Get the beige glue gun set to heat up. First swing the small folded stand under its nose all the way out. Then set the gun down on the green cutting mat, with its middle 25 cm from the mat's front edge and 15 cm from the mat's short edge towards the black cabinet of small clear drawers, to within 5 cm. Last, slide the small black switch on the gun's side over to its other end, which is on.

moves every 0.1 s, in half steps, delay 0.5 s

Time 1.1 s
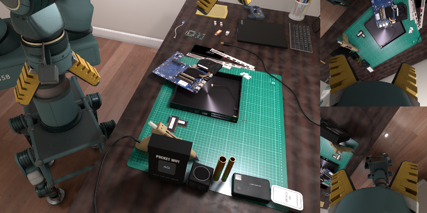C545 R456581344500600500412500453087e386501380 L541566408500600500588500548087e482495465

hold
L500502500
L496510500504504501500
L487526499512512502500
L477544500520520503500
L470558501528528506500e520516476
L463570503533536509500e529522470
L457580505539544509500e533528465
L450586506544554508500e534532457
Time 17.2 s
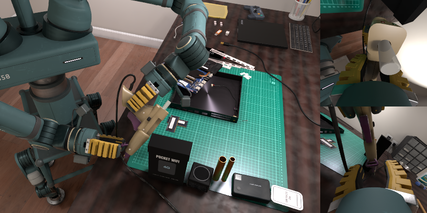C545 R477638353599508486494434425047e388562343 L488616372428555458496435424026e525590477

hold
hold
hold
R497498501502500501476 L499502504498500495500
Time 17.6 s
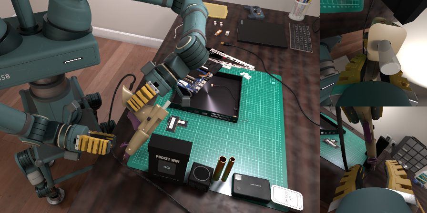C545 R470636355599508486494434425047e384560342 L488616372428555458496435424026e525590477

R496496500506502500500 L496504509496500488500
R490490498510504502500 L493510519492500476500
R486486499516506502500 L490514526488502463500
R482480497525508503500 L484520535486502452500e502446539
R479476498529510503500 L483524538485500445500e499434536
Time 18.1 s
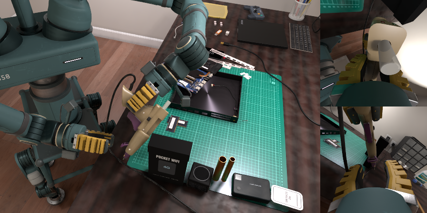C545 R469636355599508486494434425047e383559342 L488616372428555458496435424026e525590477

R480472497533510504500e462472498 L482526540484500440500e498420533
R482472497535512503500e464472499 L483524543484502440500e495418524
R487480499535512503500 L482526542484502440500e495438519
R497482503533510504500 L485522539486502443500e496474516
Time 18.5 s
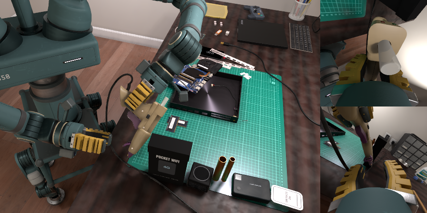C545 R467634355598510484493440420036e381557341 L486618375437563455485433427026e525585481

R508488507533510504500 L496522533488502444500
R518492509531510503500 L511520528491502445500
R527494513529510503500 L530516516495500447500
R531500514528510505500 L550514509502500449500
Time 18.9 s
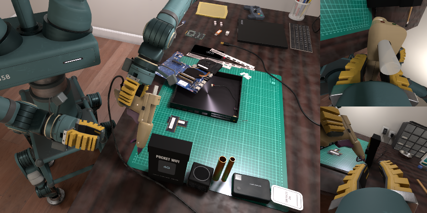C545 R463629354597516480488459410025e374552341 L483624383466578448458438434026e525570487

R535502516528510505500 L570512497509498454500e504484474
R535502514529510503500 L585510490513498456500e504480474
R535500514529508503500 L596508486511498461500
R535502516528508505500 L598508484509500467500
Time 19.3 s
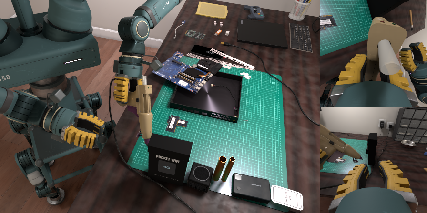C545 R465626355594524477481483403025e374548342 L482629391501581441433456440026e525568489

R535500516526510504500 L595504483506504474500
R535502516528510505500 L591504482502506479500e499492504
R535502516529510503500 L593504480495508485500
R535500516529510503500 L590506479491510490500
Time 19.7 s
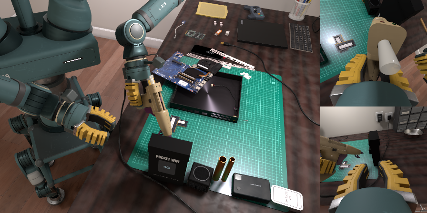C545 R472627359592531476474503403025e378549343 L497631390527580446424484437026e525565484

R537502516529510503500 L584508481490512492500
R535502514526508504500 L569514484491510495500
R535502516526508504500 L545532489493506495500e503540510
R535502514526508504500 L519546495e504556506
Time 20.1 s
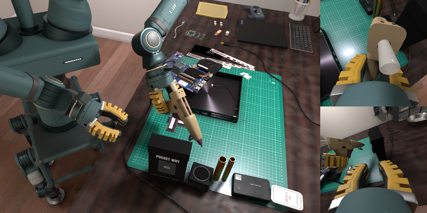C545 R478627361590538477468519407025e382549344 L514633387538576448421498439026e525561484

R538504513526508504500 L511550500498504499500
R539508509523508502500 L514540503498512499500
R540512507519506501500 L521528508498520499500
R543516504516506502500 L524522509500526500500
